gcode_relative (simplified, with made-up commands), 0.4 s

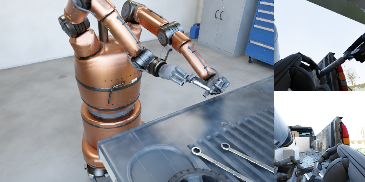R 668 -53 980, 77 50 -39, 64 -60 49, 6, tips 14 25 90, 15 50 92, 5 36 56, -8 34 51. L 718 -25 954, 31 -95 -10, -52 -8 -85, 7, tips 14 -25 90, 15 -52 91, 5 -38 52, -8 -36 47. Camera 1070 -562 1326, -69 50 -52, 59 81 -1

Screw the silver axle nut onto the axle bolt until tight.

T1 G91 G1 X-2.4 Y1.6 Z-2.7 A32.6 B26.2 C-10.9 S0.0
T1 M100 (middle) 0.0 1.0 -1.9
T1 M100 (ring) 0.0 1.0 -3.0
T2 G91 G1 X0.0 Y0.0 Z0.0 A0.0 B0.0 C0.0 S0.0
